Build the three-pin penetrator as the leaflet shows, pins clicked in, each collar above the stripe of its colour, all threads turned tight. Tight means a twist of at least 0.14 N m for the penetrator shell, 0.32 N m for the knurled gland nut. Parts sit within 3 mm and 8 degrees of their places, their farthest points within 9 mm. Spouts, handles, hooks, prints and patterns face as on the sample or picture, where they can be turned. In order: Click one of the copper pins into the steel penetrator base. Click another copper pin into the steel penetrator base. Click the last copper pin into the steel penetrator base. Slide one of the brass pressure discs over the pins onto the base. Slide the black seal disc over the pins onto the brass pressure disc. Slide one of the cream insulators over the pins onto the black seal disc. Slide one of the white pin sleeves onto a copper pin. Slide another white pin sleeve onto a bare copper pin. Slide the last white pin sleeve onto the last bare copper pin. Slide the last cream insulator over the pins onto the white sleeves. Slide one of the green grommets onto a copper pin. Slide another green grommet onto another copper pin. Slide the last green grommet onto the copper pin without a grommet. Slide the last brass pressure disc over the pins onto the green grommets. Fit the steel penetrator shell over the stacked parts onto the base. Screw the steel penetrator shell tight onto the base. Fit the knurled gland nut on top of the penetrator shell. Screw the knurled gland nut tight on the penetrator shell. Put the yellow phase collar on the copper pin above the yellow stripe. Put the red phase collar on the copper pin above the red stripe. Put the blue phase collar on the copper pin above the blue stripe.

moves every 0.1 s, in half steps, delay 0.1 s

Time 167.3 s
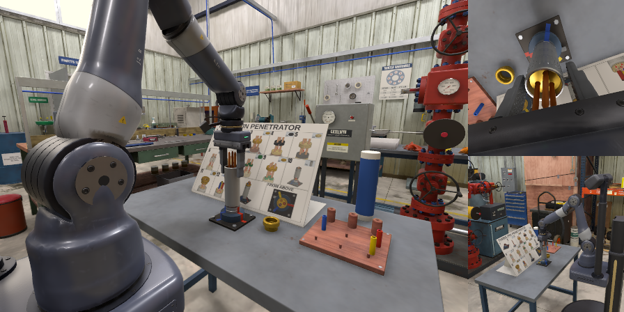C510 R498545410500600500421500561056e461435353

R501498497500388500500
R500498500500390500500
R500500500499388498500
R499500498499388498500
R499500498500390500500
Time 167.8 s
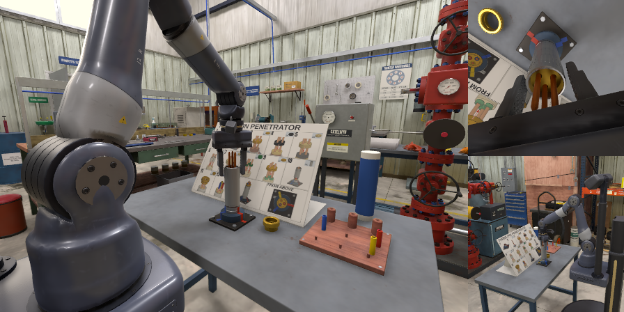C510 R498545410500600500408500462056e461435353

R502498499500390500500
R502498499500390500500
R501500497500390500500
R499500498500388500500
R499500498500390500500
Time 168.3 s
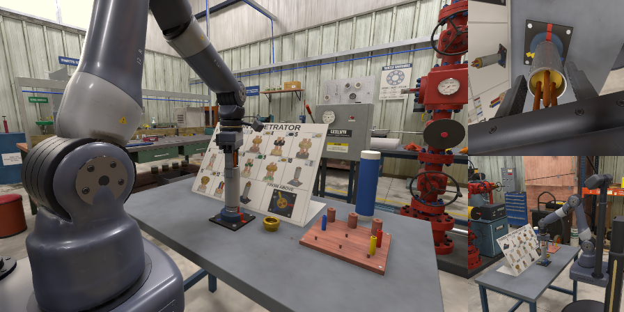C510 R498545409500600500486500401056e461435353

R500498500500390500500
R502498499500388500500
R501500497500414500500
R499500498500458500500
hold
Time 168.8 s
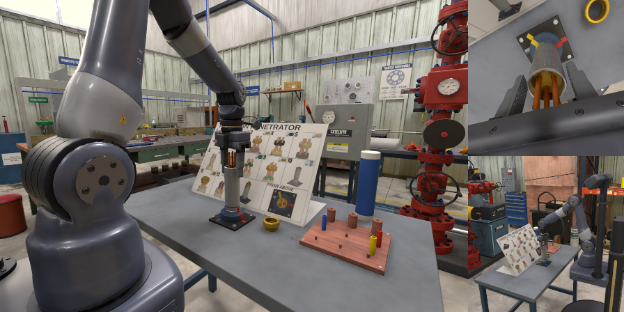C510 R498545409500600500567500425056e461435353

hold
R502498499500500500482
hold
hold
R499500498
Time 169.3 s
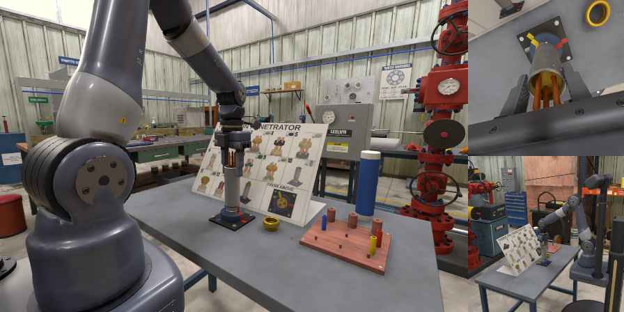C510 R498545409500600499570500429046e461435353

hold
hold
R497500499502526499491
R497500499502570499500
R497500499500600500500
R497500499502610499500
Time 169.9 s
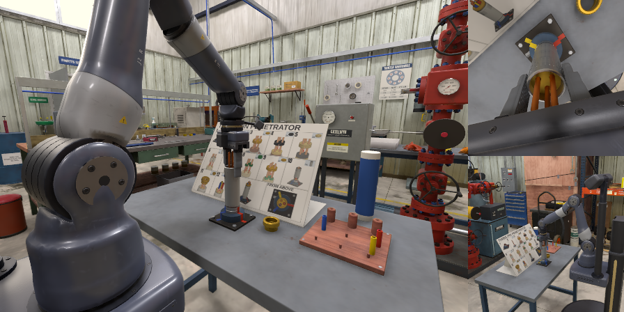C510 R498545409500600499543500410046e461435353

R498500501502612499500
R497500502502612499500
R497500502502614499500
R497500502502612499500
R497500504502612499500
